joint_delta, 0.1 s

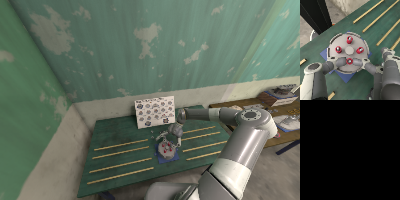R joints 52 62 56 108 -50 76 -61, 448 22 71, -44 38 -81, 55 83 9, 12, tips 0 -20 158, 30 98 175, 0 15 159, -30 94 176. Torso joints 804. Base. Camera 26 159 864, 78 2 -63, 3 -100 0

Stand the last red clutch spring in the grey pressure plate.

R500500500500500500500499t500499500i500501500m500501500r500500500 B500500500
